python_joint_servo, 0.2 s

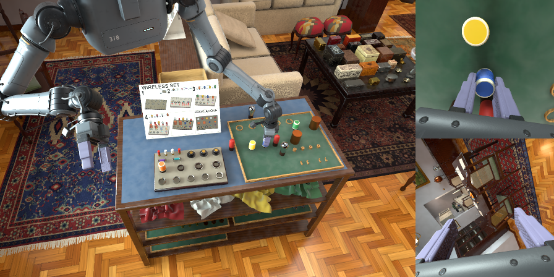R joints 12 52 -24 135 -10 -79 -3, 525 -291 1356, 85 -22 -47, -37 38 -85, 94. L joints 9 19 24 50 -30 -63 56, 392 510 878, 0 0 -100, -82 57 0, 30. Torso joints 727. Base. Camera 1104 -262 2030, -57 33 -75, 50 87 0
right.servo_j([0.211, 0.910, -0.424, 2.351, -0.178, -1.379, -0.046])
right.gripper.move(0.094)
left.servo_j([0.155, 0.331, 0.413, 0.874, -0.526, -1.096, 0.970])
left.gripper.move(0.030)
torso.move(0.727)
base.move(0.000, 0.000, 0.000)

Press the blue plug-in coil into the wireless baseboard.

right.servo_j([0.212, 0.912, -0.426, 2.351, -0.178, -1.378, -0.045])
left.servo_j([0.148, 0.326, 0.424, 0.898, -0.538, -1.113, 0.977])
left.gripper.move(0.024)
